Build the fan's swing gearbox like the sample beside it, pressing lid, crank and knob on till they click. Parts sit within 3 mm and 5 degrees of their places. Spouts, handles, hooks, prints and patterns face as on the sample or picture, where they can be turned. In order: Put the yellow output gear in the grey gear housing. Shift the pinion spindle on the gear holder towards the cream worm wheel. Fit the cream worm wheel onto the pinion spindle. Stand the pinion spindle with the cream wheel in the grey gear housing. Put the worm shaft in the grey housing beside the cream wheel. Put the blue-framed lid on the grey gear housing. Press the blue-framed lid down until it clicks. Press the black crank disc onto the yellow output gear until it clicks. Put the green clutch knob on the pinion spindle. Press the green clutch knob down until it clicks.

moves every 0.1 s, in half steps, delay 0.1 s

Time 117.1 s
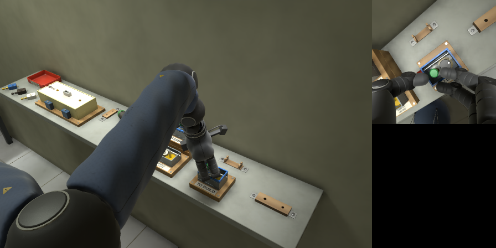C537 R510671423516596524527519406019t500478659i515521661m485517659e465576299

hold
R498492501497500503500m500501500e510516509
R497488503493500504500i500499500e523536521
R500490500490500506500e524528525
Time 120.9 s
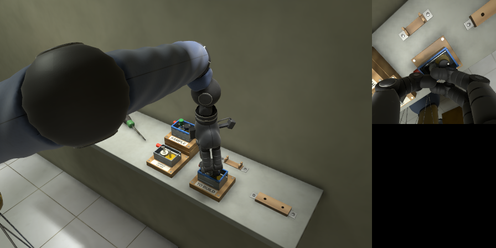C537 R510670423501600500526500403000t500493653i515503655m485502657e468547328

R495490497t500498502i500505503m500505501
R493476496t500491504i500512504m500512502
R491460494t500490504i500512504m500512502
R485442486i500509502
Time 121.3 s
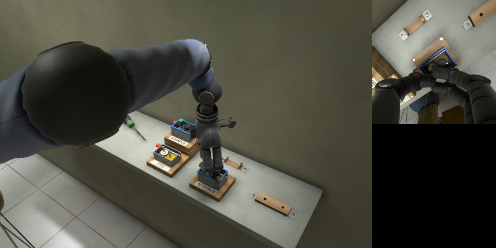C537 R510668422500600500526500403000t500491656i515507658m485507659e467545328

R479432478t500497501i500503501m500503501e470464482
R481438478t500491500i500509500m500509500e469460485
R486452484t500483500i500517500m500516500
R492474490t500480504i500524508m500523508
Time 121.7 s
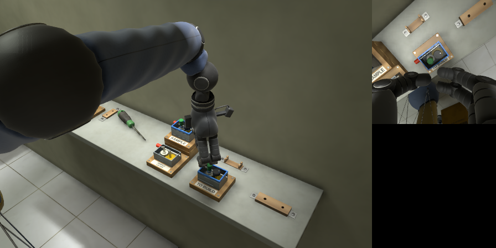C537 R507656419501600500526500403012t500482659i515516660m485517660e461538323

Rt500483508i500519509m500519509
Rm500511507
hold
hold
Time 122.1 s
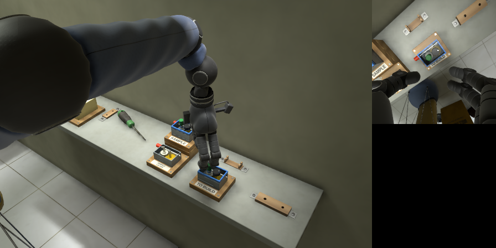C537 R507653417500600500526500403057t500460665i515540668m485539669e459537322

Rt500499501
R496496501t500500499
R496496501t500500499
Rt500499500
